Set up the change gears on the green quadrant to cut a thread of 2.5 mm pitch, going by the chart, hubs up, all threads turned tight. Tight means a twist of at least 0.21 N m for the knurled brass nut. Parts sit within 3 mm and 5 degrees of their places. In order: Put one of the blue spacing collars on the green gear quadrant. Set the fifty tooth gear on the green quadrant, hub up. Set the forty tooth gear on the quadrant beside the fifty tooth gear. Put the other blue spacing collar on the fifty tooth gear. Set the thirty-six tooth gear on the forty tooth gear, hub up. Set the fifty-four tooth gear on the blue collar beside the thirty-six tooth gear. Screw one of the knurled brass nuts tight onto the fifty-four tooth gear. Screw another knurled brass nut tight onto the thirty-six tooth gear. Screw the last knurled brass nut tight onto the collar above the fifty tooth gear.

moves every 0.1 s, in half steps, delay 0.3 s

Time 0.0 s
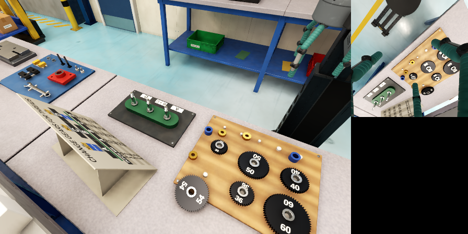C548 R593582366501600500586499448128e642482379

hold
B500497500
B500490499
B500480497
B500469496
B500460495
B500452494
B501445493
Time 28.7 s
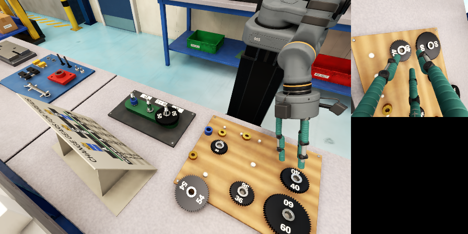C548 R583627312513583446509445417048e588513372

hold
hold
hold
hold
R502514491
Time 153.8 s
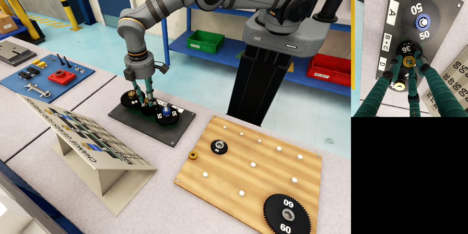C548 R462627388500600500559500419037e517536398

R500500500500392500500e493490502
R498500499500392500500
R500500500503400500488
R500500500502436501500
R500500500500482500500
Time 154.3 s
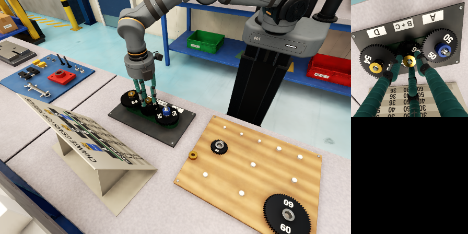C548 R462627387500600499599500517036e515532399

R497498500500538500500
R497500497500582500500e505516497
R497500497499600502500
R497500497499604502492
R497500497499606502500
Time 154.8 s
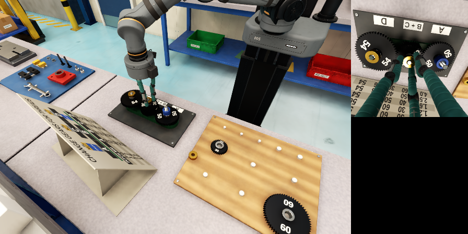C548 R462627388501600500597499525030e514531399

R498500499499606502500
R498500499499604502500e511518499
R498500499499604502500
R498500499499604502500
R498500499499602502500
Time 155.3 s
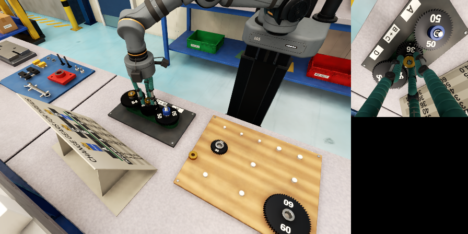C548 R462627388501600500576500435030e516534398

R498500499499602502500
R498500499499604502500e506516500
R498500499499602502500
R498500499499602502500
R498500499499602502500e506520500
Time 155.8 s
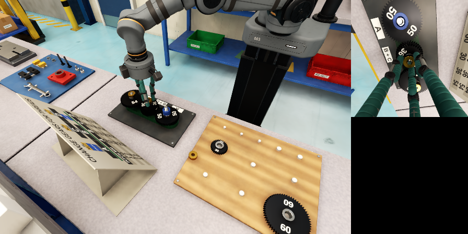C548 R462627388501600500490501401030e517538398

R498500499499602502500
R498500499499602502500
R498500499499602502500
R498500499499602502500
R498500499499602502500e506522500
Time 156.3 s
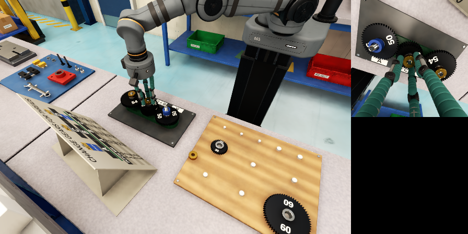C548 R462627388501600500412501452030e518543398

R498500499499604502500
R498500499499602502500
R498500499500602500500
R498500499500596500500
R498500499500560500500
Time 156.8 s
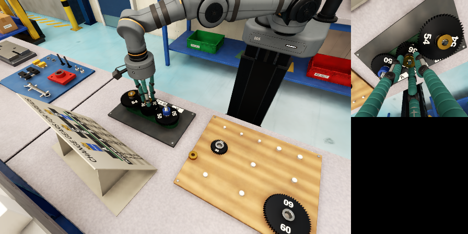C548 R462627388500600500410500544030e519548398

R498500499499524502500
hold
hold
R498500499500502500511
hold
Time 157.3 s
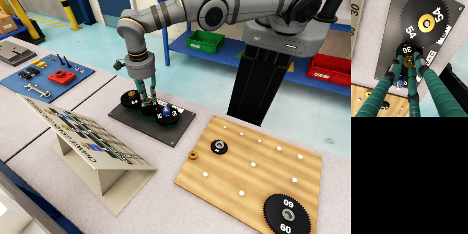C548 R462627388500600500447500585031e520550398

hold
hold
R502500501
hold
hold
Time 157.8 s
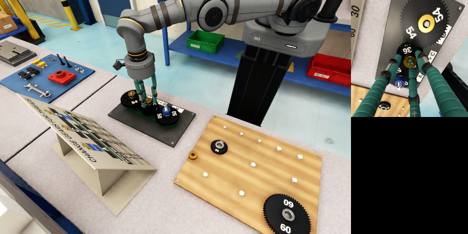C548 R462627387500600500447500585042e520550398

R503482497500476500508
R508466491500450500500e507474495
R523458470500428500500
R538466448501414498500
R550478432503406500500
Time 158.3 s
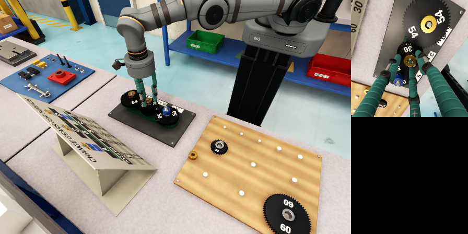C548 R462625387500600500437500578046e520549398

R555494426502404501500
R558500426500406500500
R556500427501408498500e543490461
R555500426500406500500
R556504424501406498500
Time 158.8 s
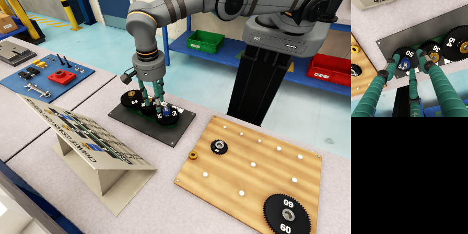C548 R474619371500600500400500506050e529540390

R556506427501406498500
R553508427500406500500
R552514429500406500500
R552520432500406500500e531504463
R550528435500406500500e530514465
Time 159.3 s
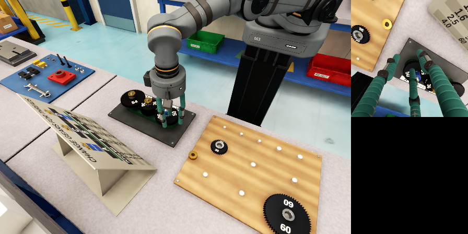C548 R489620352500600500432500427050e540537379

R545538441500406500500
R536550454498406499500
R526558467498410499500
R513554482500422500500
R505542491500440500500
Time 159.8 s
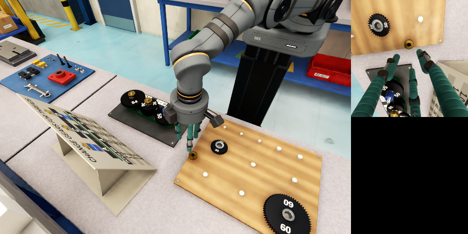C548 R502628334500600500514500401050e548538369

R498520499499468502500
R500506500
R502500501498500499500
hold
R500500500500500500500
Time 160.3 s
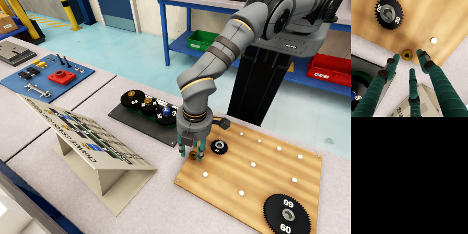C548 R505638331500600500563500423050e547543365

hold
hold
R502510507
R504520511
R504526508
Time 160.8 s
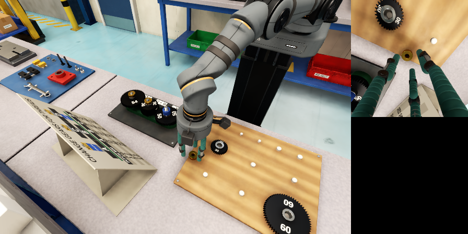C548 R505638331500600500563500423050e547543365

R503526503
R500524500
R500518500
hold
R500502500
